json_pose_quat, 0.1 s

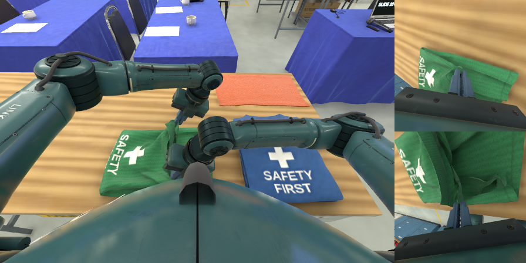R 284 60 884, 0 45 -89, 1 -89 -45, 4. L 488 67 887, 2 47 -88, -1 -88 -47, 4. Base. Head 0 52. Camera 104 1 1314, 62 0 -79, 0 -100 0
{"right": {"position": [0.284, 0.060, 0.884], "rotation": [0.233, -0.973, -0.004, -0.001], "gripper": 0.004}, "left": {"position": [0.488, 0.067, 0.887], "rotation": [0.242, -0.970, 0.008, -0.009], "gripper": 0.004}, "base": [0.000, 0.000, 0.000], "head": [0.001, 0.907]}

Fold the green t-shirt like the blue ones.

{"right": {"position": [0.282, 0.045, 0.871], "rotation": [0.279, -0.960, -0.004, -0.001]}, "left": {"position": [0.490, 0.052, 0.873], "rotation": [0.288, -0.957, 0.017, -0.028], "gripper": 0.002}, "head": [0.002, 0.907]}
